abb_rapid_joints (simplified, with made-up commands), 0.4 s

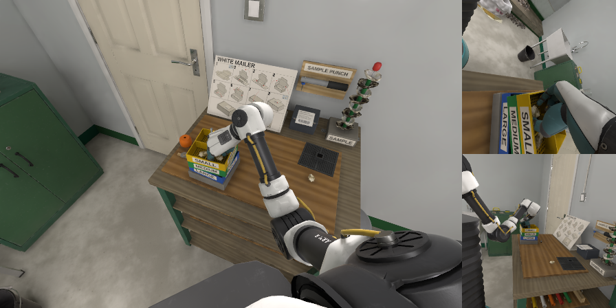R joints 23 11 104 48 -100 -80, 511 -186 140, 38 -1 -92, -1 100 -2, 17, tips 15 26 124, 15 71 125, 7 44 73, -10 41 65, -22 39 59. Torso joints 445. Base. Head -24 49. Camera 64 -35 694, 60 -27 -76, -41 -91 0
MoveAbsJ [23.2,11.1,103.8,48.4,-100.3,-80.3], v10, fine, tool0;
g_MoveTo 16.7;
Set_thumb [14.8,25.6,123.6];
Set_index [15.3,70.9,124.6];
Set_middle [6.6,43.7,72.8];
Set_ring [-10.2,40.7,65.1];
Set_little [-21.6,39.4,58.5];
Set_torso [444.7];
Set_base [0.0,0.0,0.0];
Set_head [-24.0,48.9];

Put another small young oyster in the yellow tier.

MoveAbsJ [24.1,11.4,105.5,49.2,-102.1,-78.5], v30, fine, tool0;
g_MoveTo 13.2;
Set_thumb [15.0,26.9,123.7];
Set_index [15.7,66.9,124.6];
Set_middle [6.6,43.4,67.8];
Set_ring [-10.1,40.8,60.4];
Set_little [-20.6,40.7,55.1];
Set_base [-0.1,-0.1,0.0];
